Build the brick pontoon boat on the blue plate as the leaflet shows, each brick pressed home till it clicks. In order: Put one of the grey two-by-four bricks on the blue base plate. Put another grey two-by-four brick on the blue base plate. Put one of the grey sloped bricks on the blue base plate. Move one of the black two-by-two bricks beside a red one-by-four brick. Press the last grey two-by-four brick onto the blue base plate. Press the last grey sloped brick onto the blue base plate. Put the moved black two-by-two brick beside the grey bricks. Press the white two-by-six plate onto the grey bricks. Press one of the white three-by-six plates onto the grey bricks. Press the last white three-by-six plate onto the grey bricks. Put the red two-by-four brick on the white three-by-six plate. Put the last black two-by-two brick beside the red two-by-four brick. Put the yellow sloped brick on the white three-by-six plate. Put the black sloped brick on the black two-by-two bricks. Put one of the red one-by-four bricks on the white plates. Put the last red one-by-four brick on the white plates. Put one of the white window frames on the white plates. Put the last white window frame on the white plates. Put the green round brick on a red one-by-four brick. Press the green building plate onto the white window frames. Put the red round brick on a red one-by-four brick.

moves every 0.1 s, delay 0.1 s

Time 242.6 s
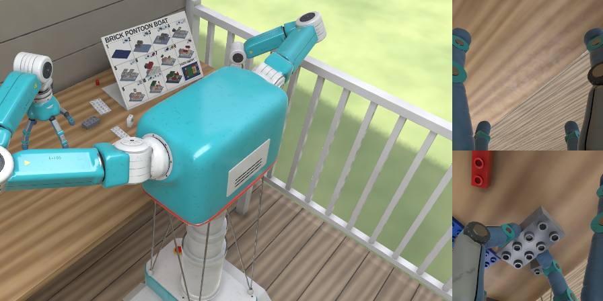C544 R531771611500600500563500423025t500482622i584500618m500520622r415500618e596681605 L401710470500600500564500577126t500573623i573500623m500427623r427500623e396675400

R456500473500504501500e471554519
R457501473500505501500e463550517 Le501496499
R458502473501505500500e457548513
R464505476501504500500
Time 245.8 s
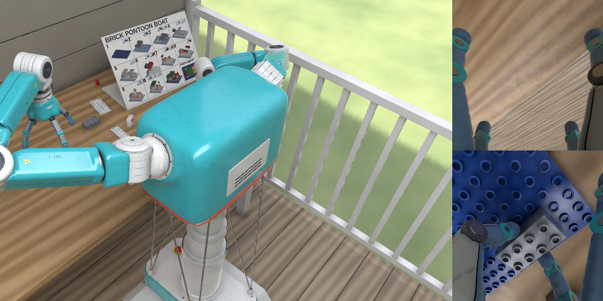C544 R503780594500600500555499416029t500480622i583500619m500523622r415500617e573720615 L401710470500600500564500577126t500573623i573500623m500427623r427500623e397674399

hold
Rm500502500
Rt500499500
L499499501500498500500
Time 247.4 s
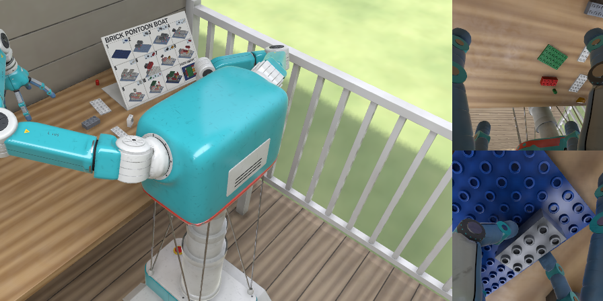C544 R503780594500600500555500416033t500478622i583500619m500525622r415500617e573720615 L372715511521597513466495594126t500573623i573500623m500427623r427500623e386682436

L470505540505473496500
L472508540505473497500
L475515535506473498500
L480522528507472498500
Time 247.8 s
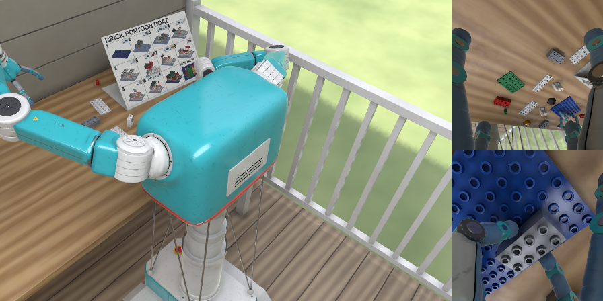C544 R503780595500600500555499416033t500478622i583500619m500525622r415500617e573720615 L358719531517594530427492568126t500573623i573500623m500427623r427500623e388684456

L488524515507472499500
L496521505506475499500
L500511499504485500500
L501503499502494500500
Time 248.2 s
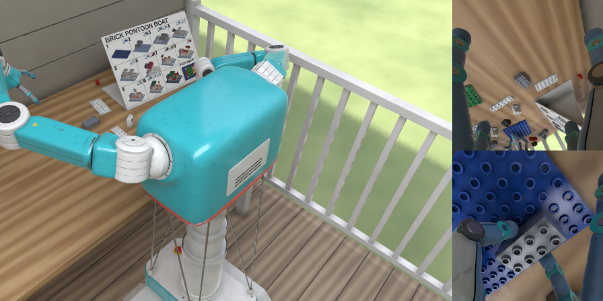C544 R503780594500600500555500416033t500478622i583500619m500524622r415500617e573720615 L354728535508591541409490540126t500573623i573500623m500427623r427500623e387689452

hold
hold
L501498499
hold
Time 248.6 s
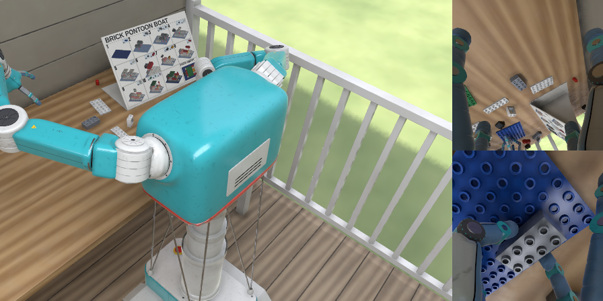C544 R503780594500600500555499416033t500478622i583500619m500524622r415500617e573720615 L355728535507591542408489538126t500573623i573500623m500427623r427500623e386690450

L501498499
hold
L501498499
Rm500501500
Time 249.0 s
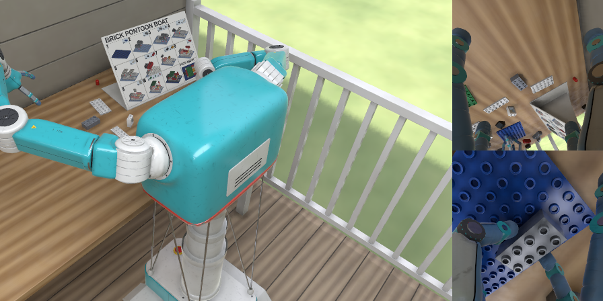C544 R503780594500600500555499416033t500478622i583500619m500524622r415500617e573720615 L355728535507591542408489538126t500573623i573500623m500427623r427500623e386690450

hold
hold
R500488500t500490501i505500496m500510500r495500497 L507496491497500501500
R501476502500499500500t500477501i507500495m500522500r492500494 L514493481494501501500
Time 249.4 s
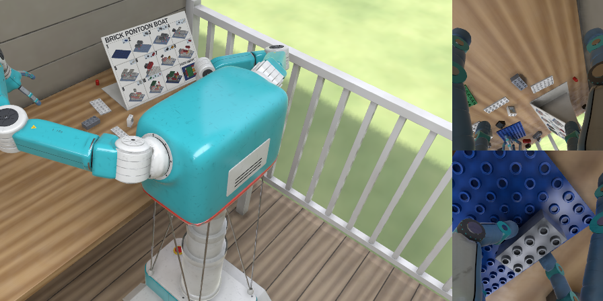C544 R503780594500600499555499416034t500478622i583500619m500525622r415500617e573720615 L355728535507591541408489538126t500573623i573500623m500427623r427500623e386690450

R503470514499494501500t500478501i510500492 L521489470493501501500
R505471527498489502500i509500493m500513500r494500495 L527488463493500501500
R507479540498485503500t500495500 L531487460493500501500
R508489548497484503500i504500497r497500497 L532487459493501501500e503484462
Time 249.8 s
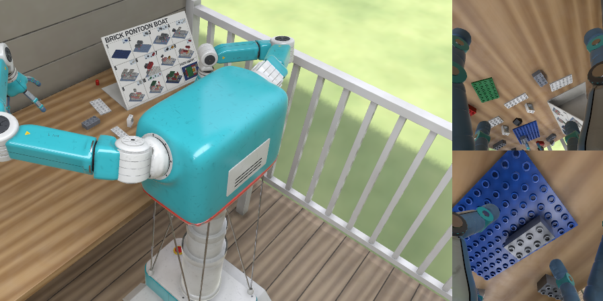C544 R504768603498600498564499423076t500455623i593500611m500545623r408500612e576711616 L364724521505595532409491539126t500573623i573500623m500427623r427500623e385686438

R509495552497484503500i502500498 L532487458492501501500
R508498552497483503500 L531487457492500500500
R508499552497483502500r498500498 L531486457493500500500
R508499552497483502500i503500497 L532487458493501501500
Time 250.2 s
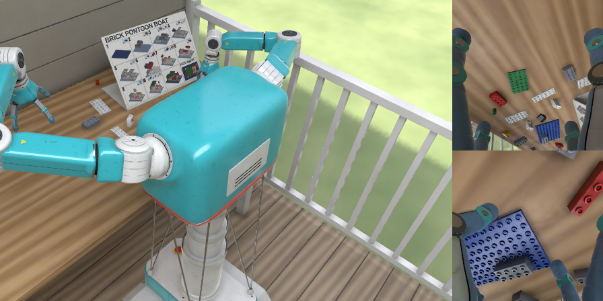C544 R508767625495600492581499441077t500455623i594500611m500545623r409500613e581704615 L378720502503598521409494541126t500573623i573500623m500427623r427500623e387680422

R508501549497483502500i503500497 L532487458492501501500
R508504544497483502500 L532486458492501500500
R505510531497485502500i503500497 L531486458493501500500
R503513517498487501500 L530487460493500500500
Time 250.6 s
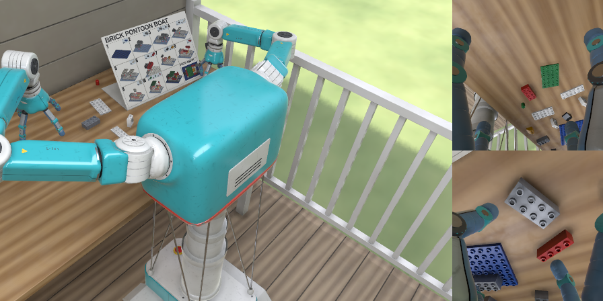C544 R511769646495599485593500463077t500455623i593500611m500545623r410500614e576707616 L391715483501599510409497542126t500573623i573500623m500427623r427500623e392675408

R502508507499492501500 L525489466493500500500
R501502502 L519491474493501501500
L511495486495501500500
L504497496
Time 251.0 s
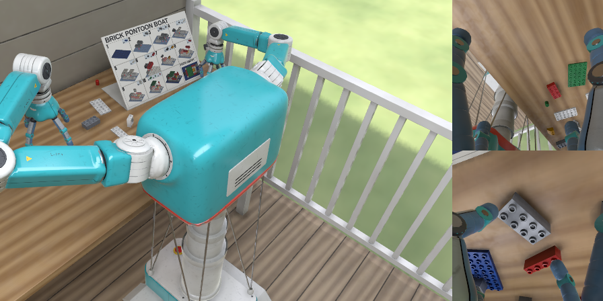C544 R511772648495598483596500472077t500455623i593500611m500545623r410500614e573710617 L401711470499600501410499543126t500573623i573500623m500427623r427500623e398671398

hold
L500499500500500500500
R500499499
R498504497
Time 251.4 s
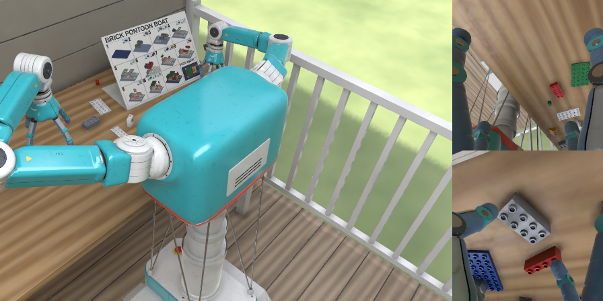C544 R511772648495598483596500472077t500455623i593500611m500545623r410500614e573710617 L401711470500600500410500543126t500573623i573500623m500427623r427500623e398671398

R495510495500499500500
R496514496
R498515498t500504500m500495500r494500495
R500512499t500505500
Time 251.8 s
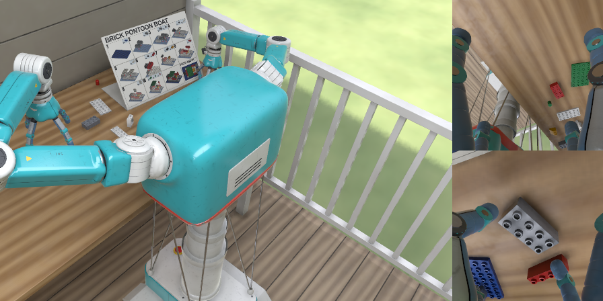C544 R509777647495598483596500473077t500455623i593500611m500545623r410500614e572712617 L401711470500600500410500543126t500573623i573500623m500427623r427500623e398671398

R500509500t500505500m500495500
R501504500t500505500m500495500r497500497
Rt500505500m500495500
Rt500505500
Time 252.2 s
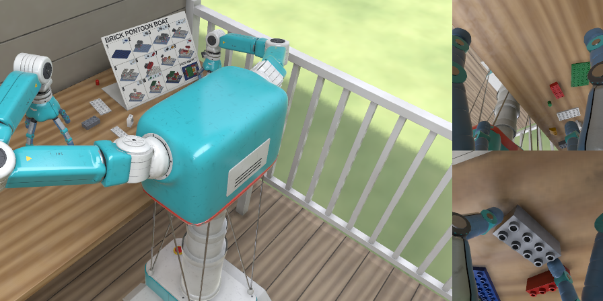C544 R509781647495598483596500473065t500461623i593500611m500539623r405500610e571714617 L401711470500600500410500543126t500573623i573500623m500427623r427500623e398671398

R500499500t500505500m500496500
Rt500502500i503500497m500497500
Rt500504499i502500498m500491499r499500499
Rt500508498i499500501m500485497r501500501
Ri496500503r504500503
R500497499t500512496i496500503m500482495r504500503
R500488498t500521492m500470488
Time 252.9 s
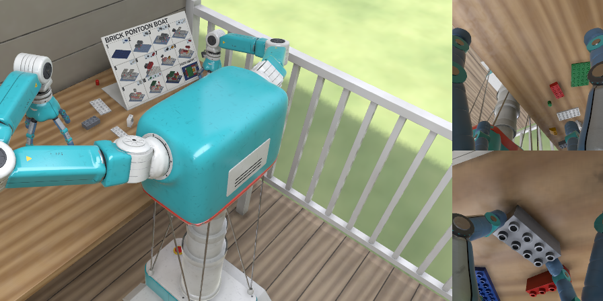C544 R509781647495598483596500473059t500464623i591500613m500537623r409500613e571714617 L401711470500600500410500543126t500573623i573500623m500427623r427500623e398671398

R499479495501498500500t500529487i496500503m500460480r504500503
R494476483501491500500i495500503r505500504
R488479469500483500500t500529487m500459479
R484486459499477500500m500458479r502500501
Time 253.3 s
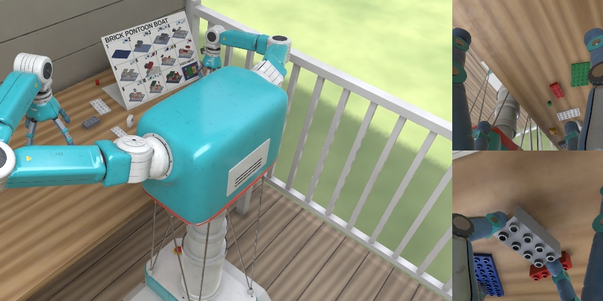C544 R508774644496599484598500478057t500466622i586500617m500536622r413500616e573711617 L401711470500600500410500543126t500573623i573500623m500427623r427500623e398671398

R483494455499475500500i496500502
R483498454500475500500i495500503
R483499454500475500500
R484502456500475500500
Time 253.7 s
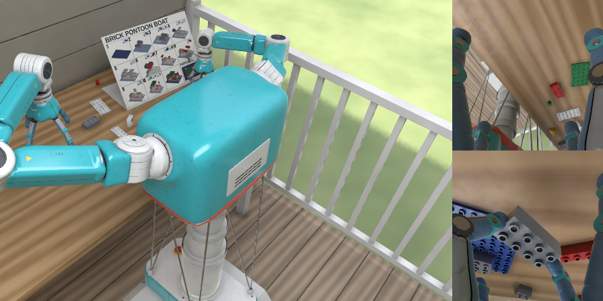C544 R501771625502599483599500514057t500466622i581500619m500536623r419500620e570711618 L401711470500600500410500543126t500573623i573500623m500427623r427500623e398671398

R485506460500476500500
R490510472499479500500
R495513486499484500500
R498508495500491500500
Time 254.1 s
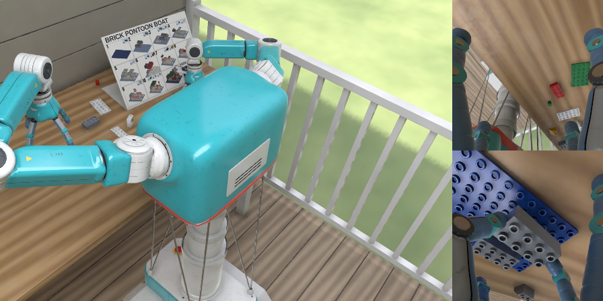C544 R495774609508599485588500548057t500466622i579500621m500536623r419500620e563716618 L401711470500600500410500543126t500573623i573500623m500427623r427500623e398671398

R500502499500497500500
hold
hold
R501501499
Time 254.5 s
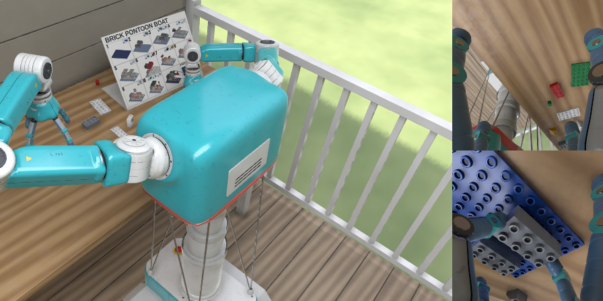C544 R495776608509599486584500555057t500466622i578500621m500536623r419500620e562717618 L401711470500600500410500543126t500573623i573500623m500427623r427500623e398671398

R501504499500501499500
R500505499
R500504500
R500502500
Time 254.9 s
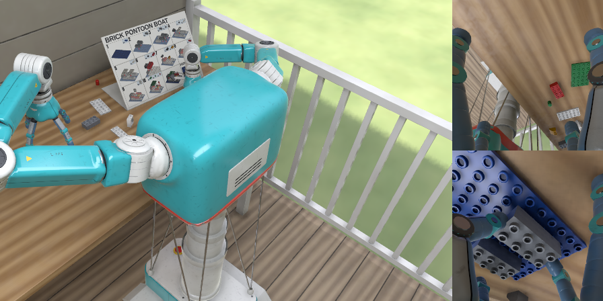C544 R495778607510598485584500554057t500466622i578500621m500536623r419500620e562718617 L401711470500600500410500543126t500573623i573500623m500427623r427500623e398671398

hold
hold
hold
R501503500
R501506499
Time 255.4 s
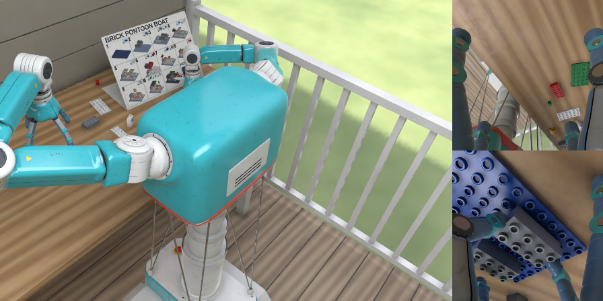C544 R495778607510598485584500554057t500466622i578500621m500536622r419500620e562719617 L401711470500600500410500543126t500573623i573500623m500427623r427500623e398671398

R501508499
R501511499
R502514499
R502515499
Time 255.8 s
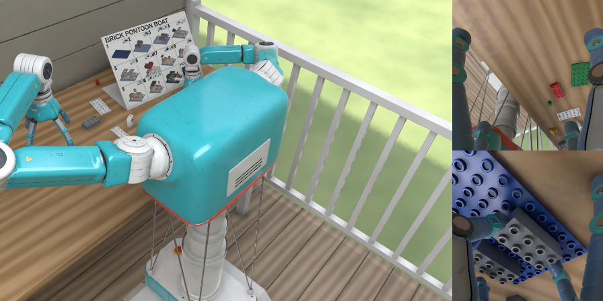C544 R494779607509599486584500554057t500467622i578500621m500537622r419500620e561719617 L401711469500600500410500543126t500573623i573500623m500427623r427500623e398671398

R502513499
hold
hold
hold
R502505500t500521492m500466487r497500498
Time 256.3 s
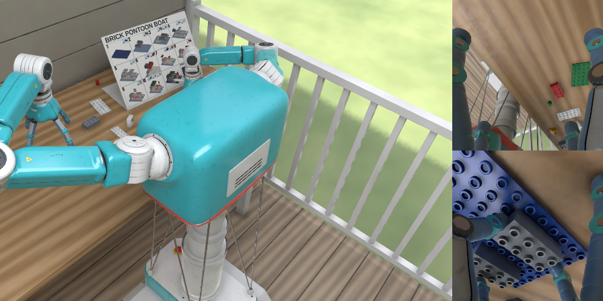C544 R494780607509599486584500554057t500467621i578500621m500537622r419500620e561720617 L401711469500600500410500543126t500573623i573500623m500427623r427500623e398671398

R502499500t500507498m500487498r499500499
R501499500t500499500m500501500r499500500
R501499500t500499500m500502500r499500500
Rt500498500m500503500 L501498499
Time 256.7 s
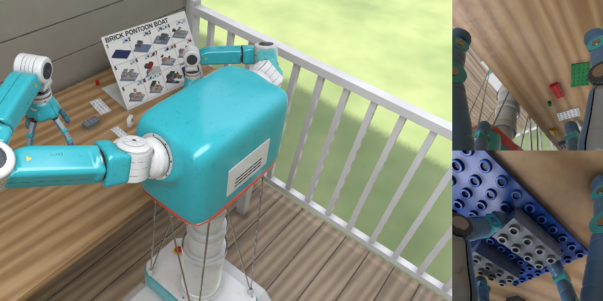C544 R494780607510598486584500554059t500465622i578500621m500538623r420500621e561719617 L401711470500600500410500543126t500573623i573500623m500427623r427500623e398671398

Rt500497500m500503500
Rt500496500i503500498m500503500r497500498
Rm500502500
R501497500t500497501i509500494r491500494
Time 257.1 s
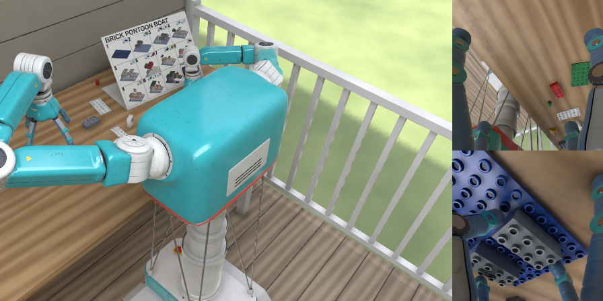C544 R495780607510598485584500554067t500461622i579500620m500542623r420500621e562719617 L401711470500600500410500543126t500573623i573500623m500427623r427500623e398671398

R501486500i511500493r488500492
R500472499t500498501i511500492r490500493
R499459499i509500493r494500496
R500452499i506500495r493500494
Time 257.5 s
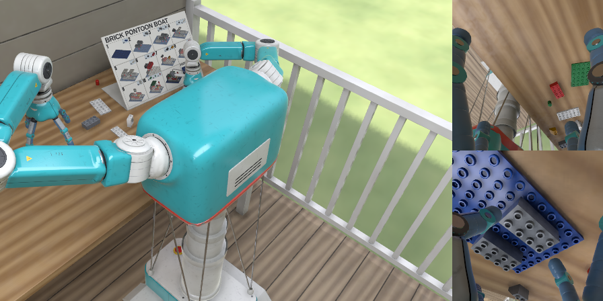C544 R495772607510598486584500554070t500459623i591500613m500542623r410500614e562716618 L401711470500600500410500543126t500573623i573500623m500427623r427500623e398671398

R500453500t500499500r494500495
R501460500i503500498
R501476499
Rr499500499
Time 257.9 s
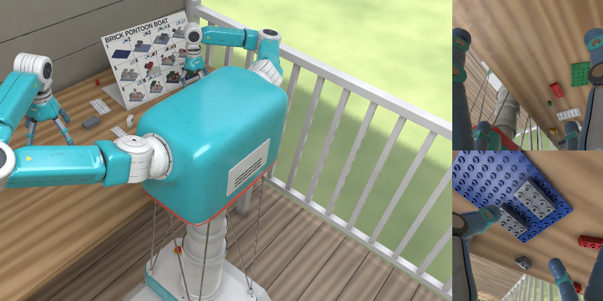C544 R495754608510599486584499554071t500458623i596500609m500542623r404500609e562708620 L401711470500600500410500543126t500573623i573500623m500427623r427500623e398671398

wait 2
Rr499500499
hold
R500499500 B499500503
B498500508
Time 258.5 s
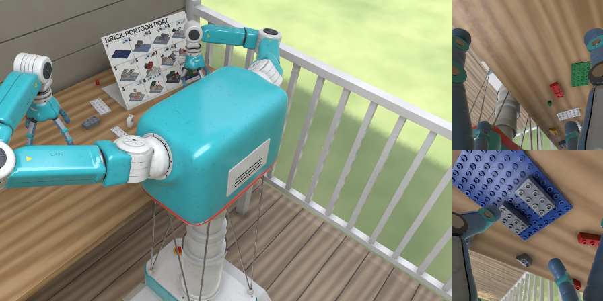C544 R495753607510598486584499554071t500458623i597500608m500542623r405500610e562707620 L401711470500600500410500543126t500573623i573500623m500427623r427500623e398671398

B497500516
B495500523
B494501529
R500498499 B493502534
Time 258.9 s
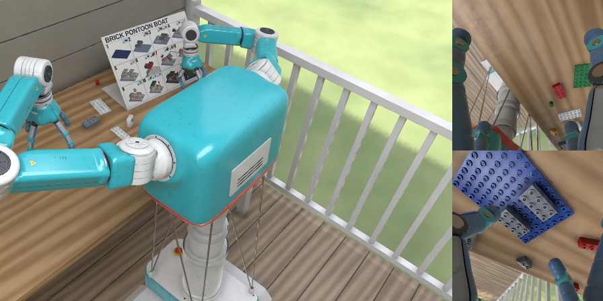C544 R491754606511598486582499557071t500458623i597500608m500542623r405500610e558707621 L403711465500600500408500540126t500573623i573500623m500427623r427500623e403671393

L500499499 B491503540
B490503546
R501499499 B489505554
R500499499500499500500 B487506560
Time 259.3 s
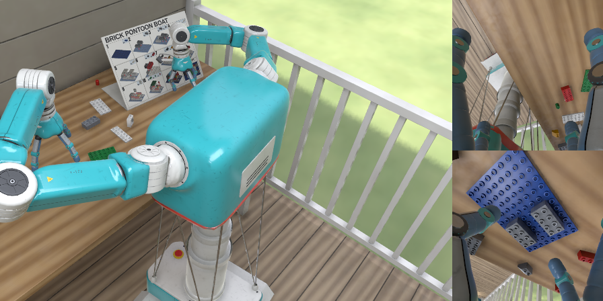C544 R482753602512598487576499565071t500458623i597500608m500542623r405500610e547707623 L409711452500600500405500530126t500573623i573500623m500427623r427500623e416671381

B486507569
R500499500 L501499499 B486508578
B485509585
L500499499 B484510591
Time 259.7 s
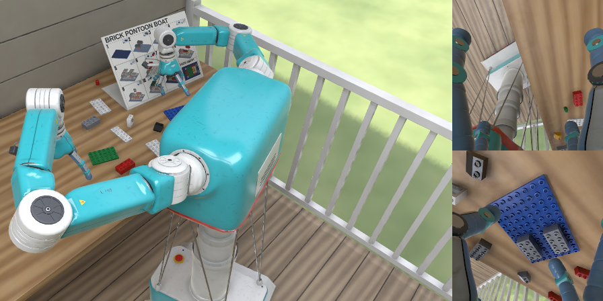C544 R471753593514598489565499576071t500458623i597500608m500542623r405500610e531707624 L420711435500600500401500516126t500573623i573500623m500427623r427500623e437671365

B484512599
R500498499 B484513603
R499499499 L500500500500499500500 B484515607
B484516611
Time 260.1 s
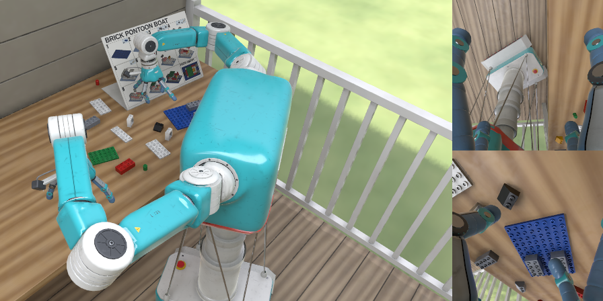C544 R456753579516598492548499588071t500458623i597500608m500542623r405500610e509707622 L438711414500600500400500496126t500573623i573500623m500427623r427500623e469671349

B485518613
B484520614
L500499499 B483521617
B483523615
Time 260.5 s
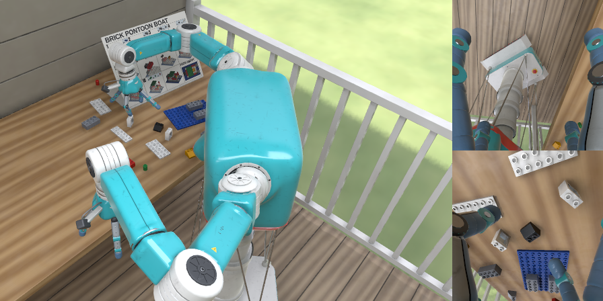C544 R441754559517598496526499597071t500458623i597500608m500542623r405500610e482707613 L464711394500600500404500471126t500573623i573500623m500427623r427500623e510671339

B483525614
R500499500 B483527614
B482529614
B482531612
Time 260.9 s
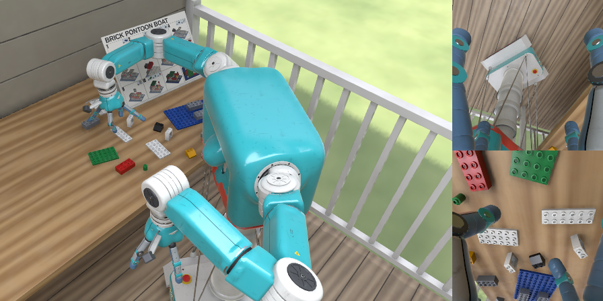C544 R430753535518598500501499600071t500458623i597500608m500542623r405500610e457707598 L494711381500600500415500448126t500573623i573500623m500427623r427500623e552671339

B482533610
B483535607
B483537605
B483539602
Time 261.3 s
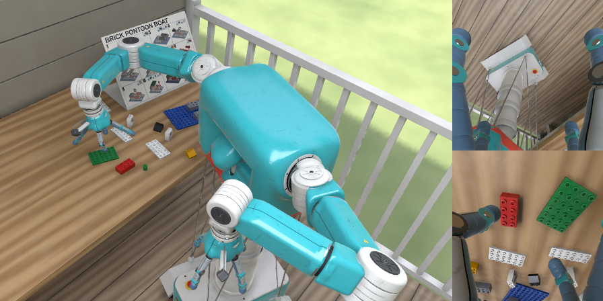C544 R426753510517598505477499597071t500458623i597500608m500542623r405500610e437707577 L524711375500600500429500429126t500573623i573500623m500427623r427500623e590671349

R501499500 L500499500 B483541598
B484543593
B485545589
B485547585
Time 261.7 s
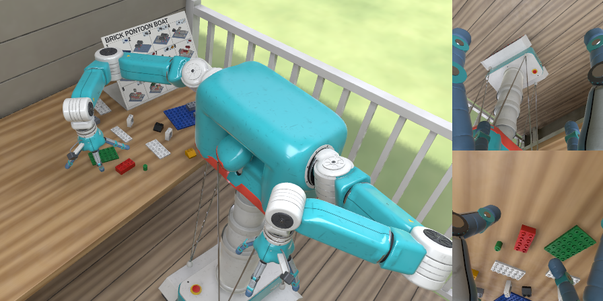C544 R426753489516598508458499591071t500458623i597500608m500542623r405500610e423707556 L549711376500600500445500417126t500573623i573500623m500427623r427500623e619671364

B486548580
B487550574
L500499499 B487552566
B488553559
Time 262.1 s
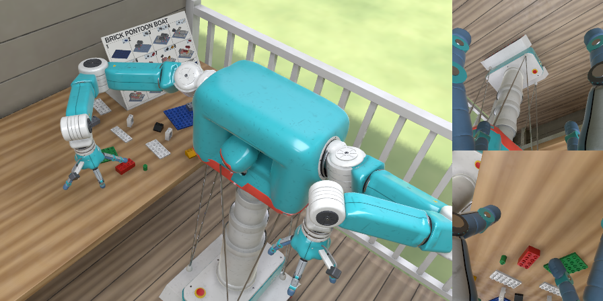C544 R429753470514598511443499582071t500458623i597500608m500542623r405500610e415707535 L570711380500600500460500408126t500573623i573500623m500427623r427500623e643671381

L500498502 B490554556
B493555551
R500499501 B495556545
B498557534
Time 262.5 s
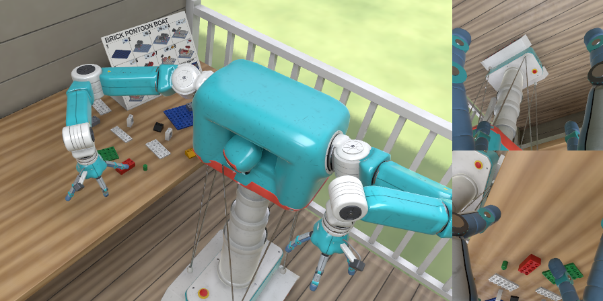C544 R432753463513598512437499578071t500458623i597500608m500542623r405500610e413707528 L579711384500600500467500406126t500573623i573500623m500427623r427500623e650671389

L499499501500501500500
B500558512
R500499501 B497559493
L499498502 B492558492
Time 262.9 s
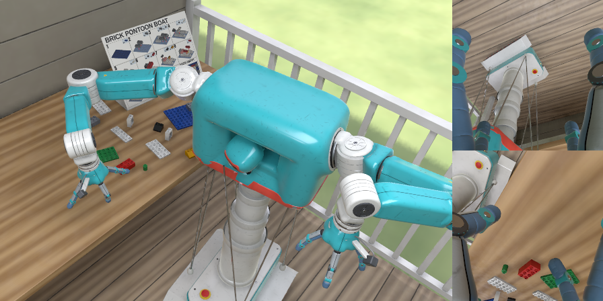C544 R434754463513598512436499577071t500458623i597500608m500542623r405500610e414707531 L581711386500600500467500405126t500573623i573500623m500427623r427500623e652671391

B489557489
R501498501500501500500 B485555481
B481554472
L500498501 B477553464
